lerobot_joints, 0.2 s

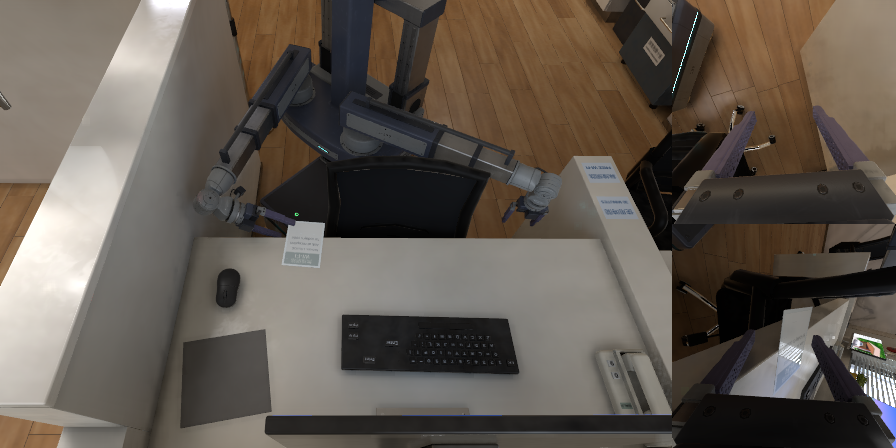R joints -26 94 129 56 -105 -10, 472 246 772, -58 60 -54, -38 39 84, 80. L joints 106 100 89 -10 -90 -72, -150 725 666, -16 -5 -99, -56 83 5, 80. Torso joints 413. Camera 815 791 1782, -39 -37 -84, -71 71 1
{"right_j1.pos": -25.8, "right_j2.pos": 94.2, "right_j3.pos": 128.7, "right_j4.pos": 55.7, "right_j5.pos": -105.1, "right_j6.pos": -10.2, "right_grip.pos": 99, "left_j1.pos": 106.0, "left_j2.pos": 99.6, "left_j3.pos": 88.5, "left_j4.pos": -9.6, "left_j5.pos": -90.0, "left_j6.pos": -71.7, "left_grip.pos": 100, "t1.pos": 412.6}

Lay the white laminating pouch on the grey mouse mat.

{"right_j1.pos": -27.7, "right_j2.pos": 90.8, "right_j3.pos": 125.1, "right_j4.pos": 57.6, "right_j5.pos": -103.4, "right_j6.pos": -7.3, "right_grip.pos": 49, "left_j1.pos": 106.0, "left_j2.pos": 99.6, "left_j3.pos": 88.6, "left_j4.pos": -9.6, "left_j5.pos": -90.0, "left_j6.pos": -71.7, "left_grip.pos": 100, "t1.pos": 412.6}
